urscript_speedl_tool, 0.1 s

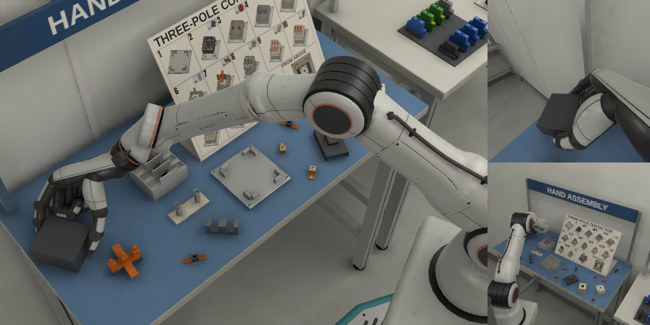R -361 1081 660, -24 71 -66, -94 0 34, 60, tips 21 10 177, 22 122 178, 9 62 101, -14 57 90, -30 56 81. Base. Camera 1115, 0 79 62, 100 0 0

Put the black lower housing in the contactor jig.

speedl(in_tool([-0.045, -0.003, -0.142, 0.02, -0.11, 0.01]), a=5)
rq_move(169)
set_thumb([-0.003, 0.012, -0.011])
set_index([-0.004, -0.011, -0.005])
set_middle([0.000, 0.000, -0.013])
set_ring([0.000, -0.001, -0.013])
set_little([0.000, 0.003, -0.009])
set_base([0.000, 0.000, 0.00])
